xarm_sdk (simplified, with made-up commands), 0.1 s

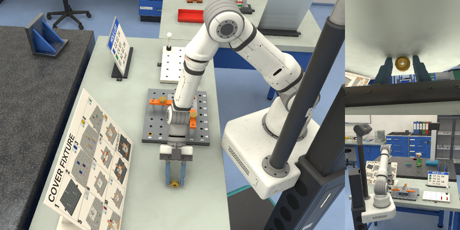R 60 447 867, -62 32 -71, -46 -89 0, 38. Base. Camera -497 773 1816, 63 -34 -70, -44 -90 4
arm.set_servo_cartesian([60.1, 447.5, 866.9, 179.6, 44.6, -27.8])
arm.set_gripper_position(295)
base.move(0.0, 0.0, 0.0)

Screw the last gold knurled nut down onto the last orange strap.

arm.set_servo_cartesian([60.1, 447.5, 868.7, 179.6, 44.6, -27.8])
base.move(0.2, 0.0, 0.0)
